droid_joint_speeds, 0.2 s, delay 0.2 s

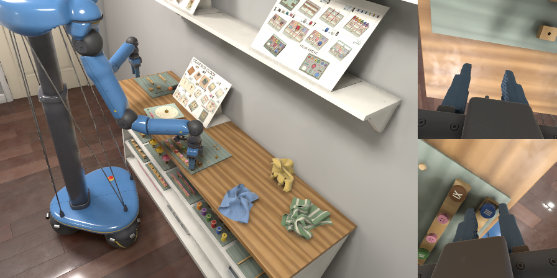R joints 27 15 83 0 -99 0, 484 -418 843, 0 0 -100, -44 -90 0, 32. L joints 45 1 113 1 -110 -31, 336 472 904, 6 4 -100, 25 -97 -3, 44. Torso joints 730. Base. Camera 117 -1449 1862, 31 73 -61, 94 -32 10

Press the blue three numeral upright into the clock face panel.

[0.00, 0.01, -0.02, 0.00, 0.01, 0.00, 0.66, 0.00, 0.00, 0.00, 0.00, 0.00, 0.00, 0.53, 0.000, 0.000, 0.000, 0.00]
